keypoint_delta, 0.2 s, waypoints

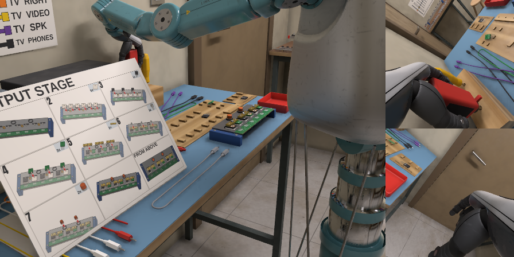R 546 276 1441, 0 100 0, -73 0 69, 55, tips 15 -1 125, 15 95 126, 6 44 74. L -215 285 1275, -15 99 9, -53 0 -85, 64, tips 15 -7 125, 21 -86 126, 4 -87 125. Base. Camera 453, 0 37 93, 100 1 0

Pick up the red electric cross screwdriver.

R500500500503500497497500503t500500500i500500500m500500500 L501511500496500496501500503t500500500i500500500m500500500 B500500500
